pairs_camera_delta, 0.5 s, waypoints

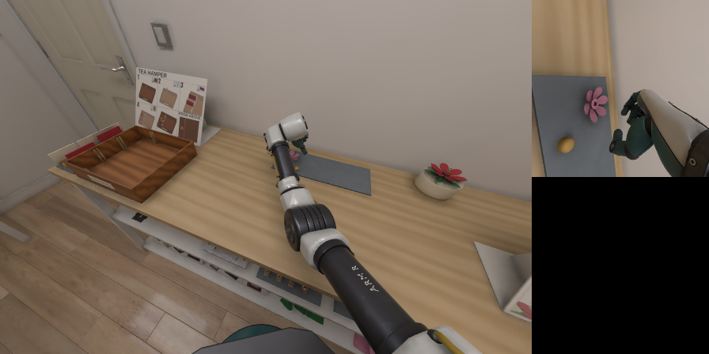R 157 -121 762, 53 51 68, -23 -68 69, 17, tips 17 25 106, 17 69 108, 6 43 74, -10 41 66, -22 39 59. Base. Camera 506, 3 -72 -70

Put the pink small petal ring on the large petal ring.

position x=-34 y=-4 z=+12 rotation rx=-0.1 ry=-0.4 rz=-0.3 grip=-1 thumb thumb_x=+0 thumb_y=+0 thumb_z=+0 index index_x=+0 index_y=+0 index_z=+0 middle middle_x=+0 middle_y=+0 middle_z=+0 ring ring_x=+0 ring_y=+0 ring_z=+0 little little_x=+0 little_y=+0 little_z=+0 | base forward=+0 left=+0 turn_left=+0.0
